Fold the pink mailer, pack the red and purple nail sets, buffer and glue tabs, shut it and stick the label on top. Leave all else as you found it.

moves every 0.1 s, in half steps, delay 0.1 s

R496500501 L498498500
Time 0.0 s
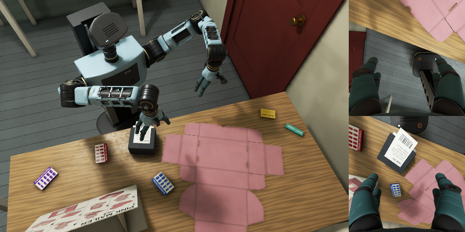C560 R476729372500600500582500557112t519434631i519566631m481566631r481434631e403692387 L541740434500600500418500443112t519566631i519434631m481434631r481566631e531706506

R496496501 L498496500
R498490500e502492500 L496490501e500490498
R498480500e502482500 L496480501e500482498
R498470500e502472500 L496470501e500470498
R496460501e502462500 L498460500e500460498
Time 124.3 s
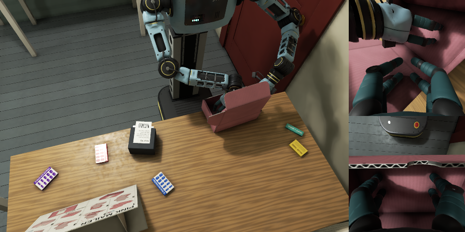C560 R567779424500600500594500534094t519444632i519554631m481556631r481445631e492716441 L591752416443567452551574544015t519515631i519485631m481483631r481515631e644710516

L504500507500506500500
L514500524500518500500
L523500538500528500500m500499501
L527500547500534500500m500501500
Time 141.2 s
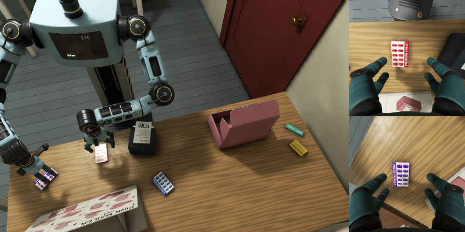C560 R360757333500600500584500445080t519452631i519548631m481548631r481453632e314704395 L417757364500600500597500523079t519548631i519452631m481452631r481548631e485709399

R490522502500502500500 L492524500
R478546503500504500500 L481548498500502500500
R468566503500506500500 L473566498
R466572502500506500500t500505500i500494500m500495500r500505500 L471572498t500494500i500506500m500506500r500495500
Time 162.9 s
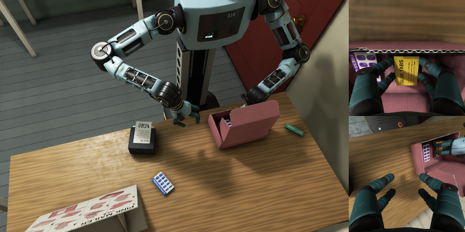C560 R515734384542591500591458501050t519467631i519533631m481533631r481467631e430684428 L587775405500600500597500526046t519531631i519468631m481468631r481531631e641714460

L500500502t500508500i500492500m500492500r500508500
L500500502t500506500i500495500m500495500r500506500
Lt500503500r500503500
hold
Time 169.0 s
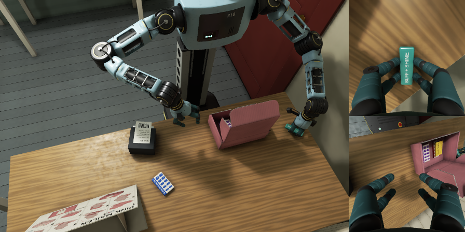C560 R516734384542591500591458501050t519467631i519533631m481533631r481467631e430684428 L651779395500600500557500582023t519519631i519480631m481480631r481519631e654706469

L495450507500504500500
L475434524500524500500
L452416544500546500500
L431406559500562500500
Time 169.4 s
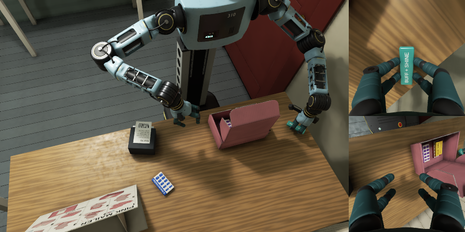C560 R516734384542591501591458501050t519467631i519533631m481533631r481467631e430684428 L650771396501600500560500580023t519519631i519480631m481480631r481519631e656704472

L420402565498568500500
L412406563495562497500
L403410561493556495500
L399414560490550494500
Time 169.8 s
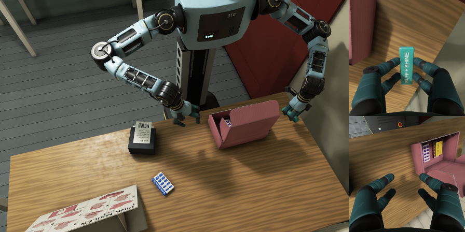C560 R516734384542591501591458501050t519467631i519533631m481533631r481467631e430684428 L638755405501600497585500553023t519519631i519480631m481480631r481519631e662698480

L404420557489546496500
L431444540493532497500
L464470522
hold
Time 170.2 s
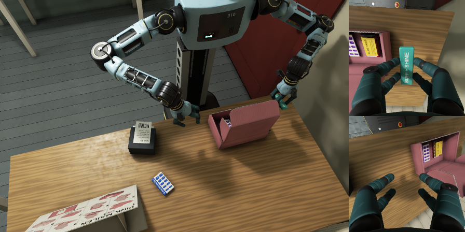C560 R516734384542591501591458501050t519467631i519533631m481533631r481467631e430684428 L622742414503599490596500529023t519519631i519480631m481480631r481519631e664694483

L497498503500502502500
hold
hold
hold
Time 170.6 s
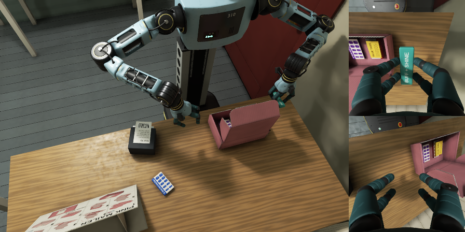C560 R516734384542591501591458501050t519467631i519533631m481533631r481467631e430684428 L621741415503599490597500526023t519519631i519480631m481480631r481519631e664694482

hold
L455494527496500499500e498502492
L408492545493500497500
L371502529493500497500
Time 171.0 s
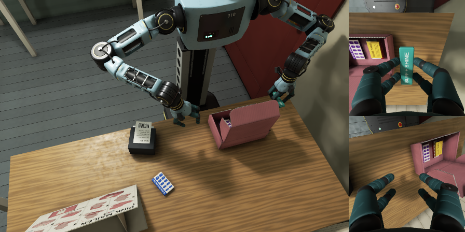C560 R516734384542591501591458501050t519467631i519533631m481533631r481467631e430684428 L619740416503599489597500526023t519519631i519480631m481480631r481519631e664694482

L359514491494500499500
L354524461
L351528450496500501500
L351528448
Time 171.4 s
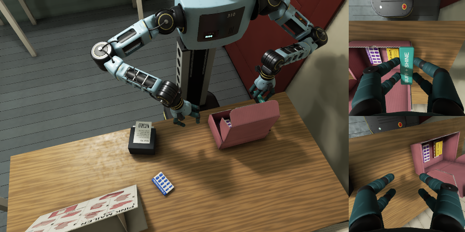C560 R516734384542591500591458501050t519467631i519533631m481533631r481467631e430684428 L596742417504599486597500526023t519519631i519480631m481480631r481519631e655703468

L355528449496500499500
L374536449
L400550447
L443572445498502502500
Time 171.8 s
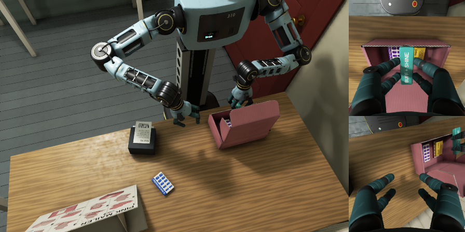C560 R515734384542591500591458501050t519467631i519533631m481533631r481467631e430684428 L572748407505599485596499526023t519519631i519480631m481480631r481519631e635710450

L480590447501502504500
L504600462510500506500
L509600477516500507500
L506584490518500508500
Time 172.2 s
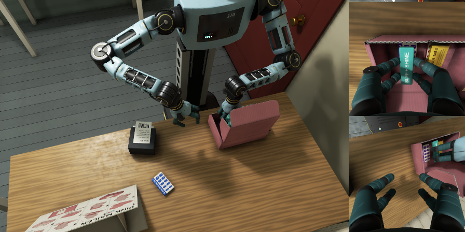C560 R515734384542591500591458501050t519467631i519533631m481533631r481467631e430684428 L564761398504599487597499526023t519519631i519480631m481480631r481519631e626713447

L505566497516500507500
L504542501512500506500
L504524501509500504500t500493498i500512496m500512496r500489496
L502510502t500498499i500504499m500504499r500496499
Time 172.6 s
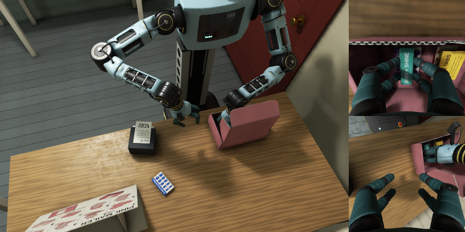C560 R515734384542591500591458501050t519467631i519533631m481533631r481467631e430684428 L565774397501600498597500526023t519519631i519480631m481480631r481519631e623715448

L502504502t500501500i500499500m500499500r500501500
Lt500503500i500497500m500497500r500503500
Lt500505500i500495500m500495500r500505500
Lt500508500i500492500m500492500r500508500
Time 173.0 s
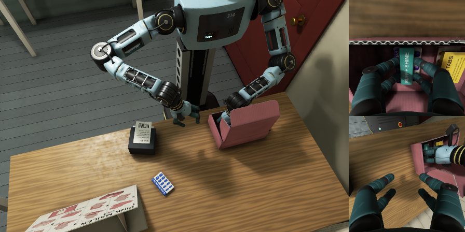C560 R515734384542591500591458501050t519467631i519533631m481533631r481467631e430684428 L565775397500600500597500526026t519521631i519478631m481479631r481521631e622716448

Lt500506500i500492500m500492500r500509500
Li500492500m500492500r500509500
Li500497500m500497500r500507500
Li500501500m500501500
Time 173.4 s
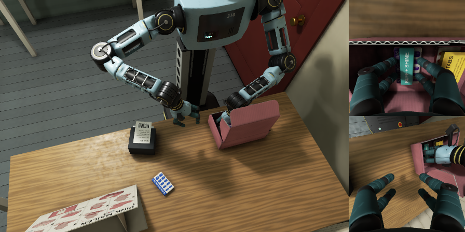C560 R515734384542591501591458501050t519467631i519533631m481533631r481467631e430684428 L565775397500600500597500526040t519528631i519471631m481471631r481528631e622716448

L502496502498500500500r500500501
L501480504491500498500t500501501r500497500
L501454504485500495500
L498418511478500495500
